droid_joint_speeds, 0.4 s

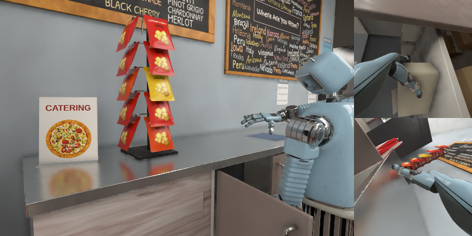R joints 76 102 -77 126 -7 21 76, 457 -134 1166, 47 22 -85, 19 92 34, 88, tips 107 87 73, 26 183 112, 6 201 111, -15 184 111, -38 172 84. L joints 11 -1 -42 57 -75 -22 39, 475 -48 638, 55 45 -71, -63 78 0, 75, tips 17 -41 128, 25 -132 128, 6 -134 127, -11 -132 123, -27 -133 107. Torso joints 441. Camera -322 998 1361, 81 -58 -9, -58 -81 1

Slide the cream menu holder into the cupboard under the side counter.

[0.00, -0.01, 0.00, 0.00, 0.00, 0.00, -0.01, 0.20, 0.000, 0.002, 0.000, 0.000, 0.000, 0.000, 0.000, 0.000, 0.000, 0.000, 0.000, 0.000, 0.000, 0.000, 0.000, 0.30, -0.01, -0.13, -0.37, -0.11, -0.03, 0.43, 0.44, -0.002, 0.000, -0.001, 0.000, 0.000, 0.000, 0.000, 0.000, 0.000, 0.000, 0.000, 0.000, 0.000, 0.000, 0.000, 0.002]
